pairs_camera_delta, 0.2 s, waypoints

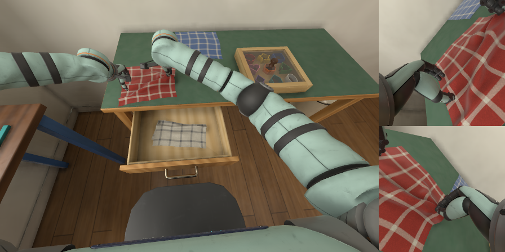R -91 -225 572, -1 45 89, -8 -89 44, 0, tips 11 41 101, 17 39 102, 4 46 104. L -272 -189 570, -3 40 92, 8 92 -39, 45, tips 13 -10 105, 17 -68 106, 4 -67 106. Base. Head -5 50. Camera 1256, 2 -45 -89

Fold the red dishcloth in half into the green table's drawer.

R: position x=+0 y=+2 z=+1 thumb thumb_x=+5 thumb_y=+18 thumb_z=-11 index index_x=-1 index_y=-10 index_z=-6 middle middle_x=+0 middle_y=-9 middle_z=-4 | L: position x=+0 y=-2 z=+3 rotation rx=-0.6 ry=+0.1 rz=+0.0 grip=-10 thumb thumb_x=+0 thumb_y=-7 thumb_z=-1 index index_x=+0 index_y=+5 index_z=-1 middle middle_x=+0 middle_y=+3 middle_z=-1
